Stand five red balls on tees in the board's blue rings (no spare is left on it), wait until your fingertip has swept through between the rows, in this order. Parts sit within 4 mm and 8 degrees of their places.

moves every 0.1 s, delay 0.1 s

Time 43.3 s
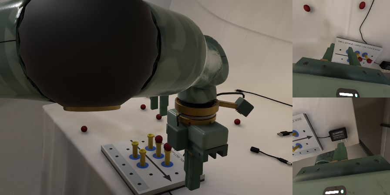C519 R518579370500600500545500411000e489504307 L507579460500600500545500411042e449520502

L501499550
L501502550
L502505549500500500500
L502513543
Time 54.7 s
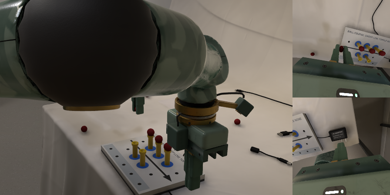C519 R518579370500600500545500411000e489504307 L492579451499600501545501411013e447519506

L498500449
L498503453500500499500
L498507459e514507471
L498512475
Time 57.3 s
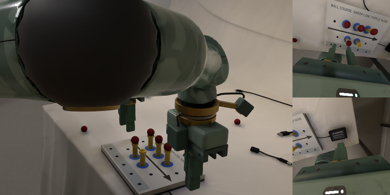C519 R518579370500600500545500411000e489504307 L484579434501600500545500411032e452517498

L463500539
L463500539500500501500
L464500539
L463503539
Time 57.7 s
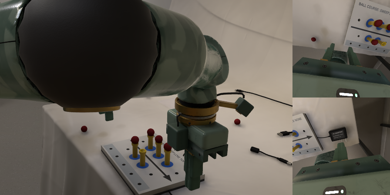C519 R518579370500600500545500411000e489504307 L466579454501600500545499411042e434517520

L464506538
L469514534
L475521527e463519518
L484524517500500501500e476519510
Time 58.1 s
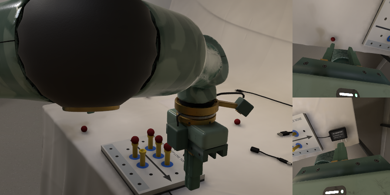C519 R518579370500600500545500411000e489504307 L452584469501600500545500411042e415522532

L493522507e490514503
L498513502
hold
hold
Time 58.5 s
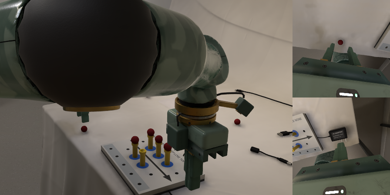C519 R518579370500600500545500411000e489504307 L449591472500600500545500411042e412525533

L500500500
L500502500
L500509502
L501517503500500500490
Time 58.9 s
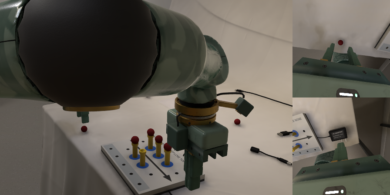C519 R518579370500600500545500411000e489504307 L449591472500600500545500411042e412526533

L501520502
L500518501
L499513500
L499508500
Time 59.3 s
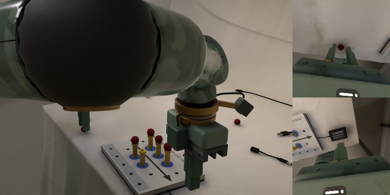C519 R518579370500600500545500411000e489504307 L450600473500600500545500411032e411531532

L500504500
hold
hold
L499499500500500500479
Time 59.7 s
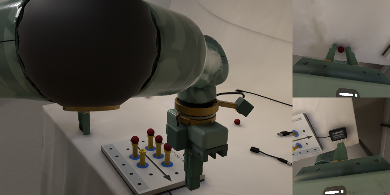C519 R518579370500600500545500411000e489504307 L450602473500600500545500411032e411532532

hold
hold
hold
hold
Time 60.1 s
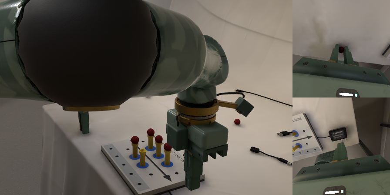C519 R518579370500600500545500411000e489504307 L450602473500600500545500411015e411532532

hold
hold
L500485500
L500470499
L503461495
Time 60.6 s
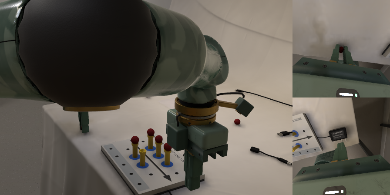C519 R518579370500600500545500411000e489504307 L450599473500600500545500411013e411530532

L508458489
L518464478
L526475468
L531486461
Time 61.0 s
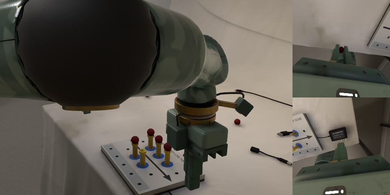C519 R518579370500600500545500411000e489504307 L456581466500600500545500411013e424518527

L533494459
L534498459500500499500
L535499458
L534500458500500499500e534504459
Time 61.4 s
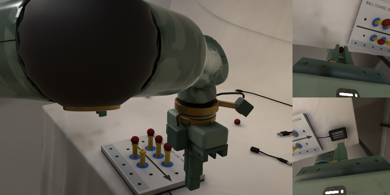C519 R518579370500600500545500411000e489504307 L469579451499600500545501411013e439516515

L534500458
L534500458
L534500459
L531503463
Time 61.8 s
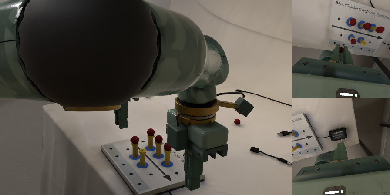C519 R518579370500600500545500411000e489504307 L484579432499600501545501411013e453517496

L527507468
L517512480
L507515492
L502510499
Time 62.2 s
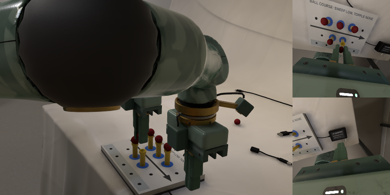C519 R518579370500600500545500411000e489504307 L495583418499600501545501411013e459521479

hold
L500500500
L500500500500500499500
hold
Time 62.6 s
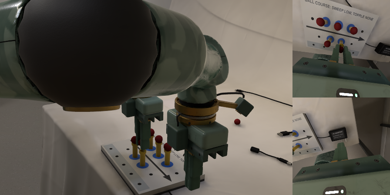C519 R518579370500600500545500411000e489504307 L496585418499600500545500411013e459522479

hold
L498503500
L498505500
L499505500
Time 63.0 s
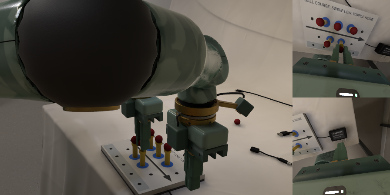C519 R518579370500600500545500411000e489504307 L495586418500600500545500411013e459522479

L499503500500500500518
hold
L500500500
L500500500
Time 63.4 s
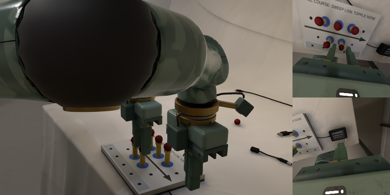C519 R518579370500600500545500411000e489504307 L495587418500600500545500411031e459523479

hold
hold
L499489500
R499499502 L498478501e500490503
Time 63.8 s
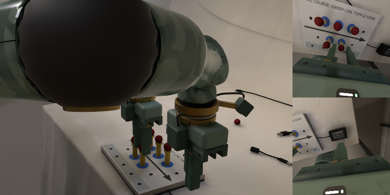C519 R518579370500600500545500411000e489504307 L495588418500600500545500411031e459523479

R494499513 L495479511
R489500526 L491485523
R485500539 L486489537
R481501547 L482492546500500501540
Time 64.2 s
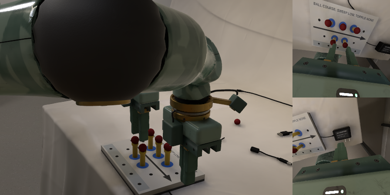C519 R516579376500600500545500411000e491504311 L493579423500600500545500411031e458519485

R480500550 L480494551500500501540
R480500550 L480494552500500501540
R479500550 L479494551500500501540e469499543
R479500550 L479494551500500501538e466501541
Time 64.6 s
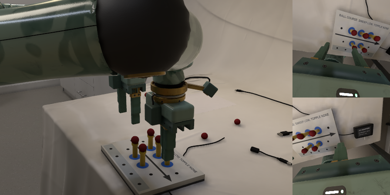C519 R507579400500600499545499411000e499504334 L484576447501600500545499411073e444516510

R480500550 L479494552e463500538
R480501550 L480494552
R480500550 L480494552
R480500550 L480494551
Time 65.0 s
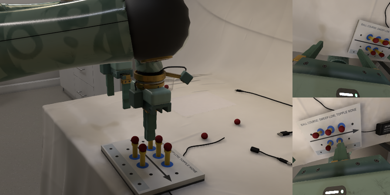C519 R499580420500600499545499411000e500505351 L477574467501600500545499411109e431516523

R480500550 L480494551
R480500548 L481494549
R483502541 L484495539
R487506532 L489496527
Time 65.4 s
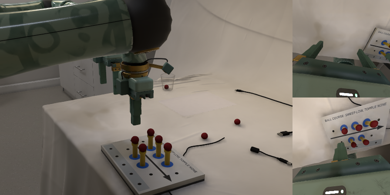C519 R490580442500600499545499411000e495507373 L468571490500600500545500411109e411516534

R493519520 L494498514
R497532511
R499532504
R500525501
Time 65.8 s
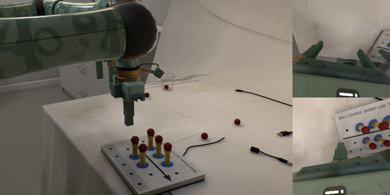C519 R486590452499600499545499411000e491516384 L465570497500600500545500411109e405516536

R501514499
hold
hold
hold
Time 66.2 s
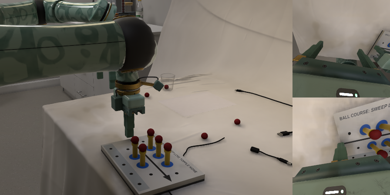C519 R486595452500600499545500411000e491518384 L465570497500600501545500411109e405516536

R504500491
R509500481
R514499472 L500499500
R517499465
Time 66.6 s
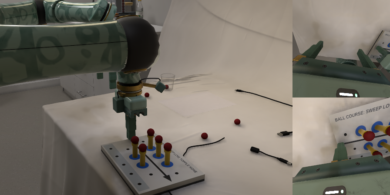C519 R488596448500600500545500411000e493517380 L465570497500600500545500411109e405516536

R519500462
R520500461
R519499461
R519499462
